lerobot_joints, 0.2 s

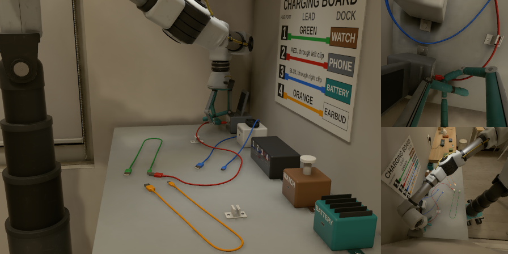R joints 59 0 -68 43 -127 82 75, 599 78 2, 0 -3 -100, -83 56 -1, 30, tips 0 53 154, 7 2 164, -4 2 163. Torso joints 448. Base. Camera -8 -1017 362, 40 88 -27, 91 -41 0
{"j1.pos": 59.5, "j2.pos": -0.3, "j3.pos": -68.4, "j4.pos": 43.0, "j5.pos": -127.3, "j6.pos": 82.0, "j7.pos": 74.6, "grip.pos": 17, "thumb_x.pos": 0.0, "thumb_y.pos": 53.0, "thumb_z.pos": 154.2, "index_x.pos": 7.0, "index_y.pos": 2.0, "index_z.pos": 163.5, "middle_x.pos": -3.7, "middle_y.pos": 1.6, "middle_z.pos": 162.9, "t1.pos": 447.7, "forward.pos": 0.0, "left.pos": 0.0, "turn_left.pos": 0.0}

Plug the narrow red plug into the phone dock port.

{"j1.pos": 59.9, "j2.pos": -0.3, "j3.pos": -69.0, "j4.pos": 43.0, "j5.pos": -127.5, "j6.pos": 81.4, "j7.pos": 71.4, "grip.pos": 23, "thumb_x.pos": 0.0, "thumb_y.pos": 52.5, "thumb_z.pos": 154.8, "index_x.pos": -13.2, "index_y.pos": -2.6, "index_z.pos": 151.1, "middle_x.pos": 13.7, "middle_y.pos": -2.0, "middle_z.pos": 150.9, "t1.pos": 447.7, "forward.pos": 0.2, "left.pos": 0.2, "turn_left.pos": 0.0}
